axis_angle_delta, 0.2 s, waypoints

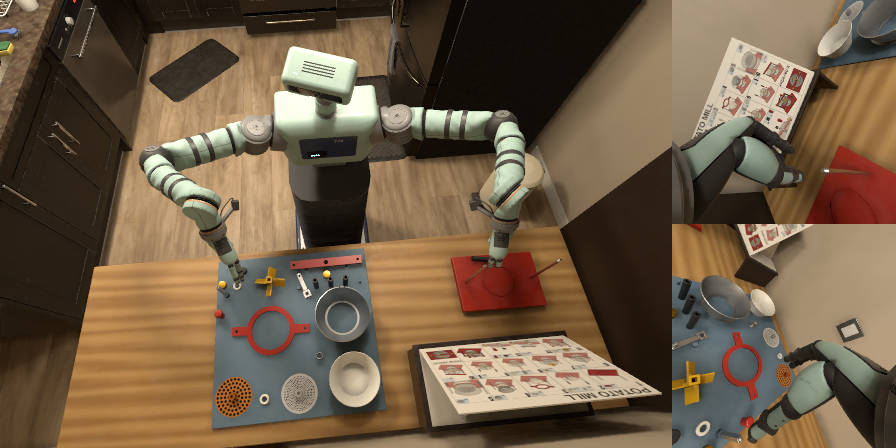R 508 -290 286, 3 -14 -99, 91 42 -4, 81, tips 13 -10 103, 18 89 104, 3 90 105. L 551 421 277, 5 23 -97, -96 26 1, 11, tips 12 -22 106, 19 -57 109, 4 -33 93. Base. Camera 847 -25 1207, -43 3 -90, 8 100 -1

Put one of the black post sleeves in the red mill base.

right position: 0.0 0.0 0.0; rotation: 1.00 -0.01 0.03 0.1
left gripper: 5.6; thumb: 0.1 3.0 -0.2; index: -0.4 -3.1 -0.4; middle: 0.1 -0.3 -3.0
base: 0.0 0.0 0.0
